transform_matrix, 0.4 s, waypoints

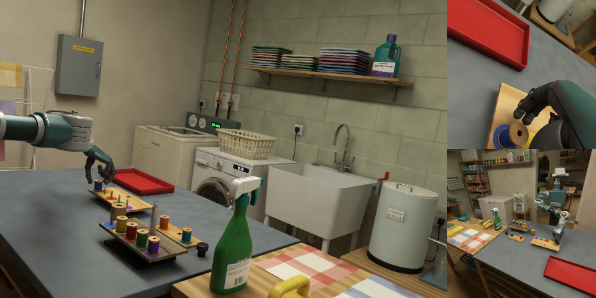R 641 164 71, 0 -1 -100, 96 -27 0, 39, tips 15 19 124, 24 74 125, 7 74 125, -10 41 63, -22 39 57. Base. Camera -45 -1072 454, 72 68 -15, 69 -71 15
matrix: 0.266 0.964 0.004 0.641 0.964 -0.266 -0.006 0.164 -0.005 0.005 -1.000 0.071; gripper: 0.039; thumb: 0.015 0.019 0.124; index: 0.024 0.074 0.125; middle: 0.007 0.074 0.125; ring: -0.010 0.041 0.063; little: -0.022 0.039 0.057
base: 0.000 0.000 0.000

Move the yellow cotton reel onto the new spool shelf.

matrix: 0.266 0.964 0.004 0.630 0.964 -0.266 -0.006 0.133 -0.005 0.005 -1.000 0.098; thumb: 0.015 0.020 0.124; ring: -0.010 0.040 0.065; little: -0.021 0.039 0.059
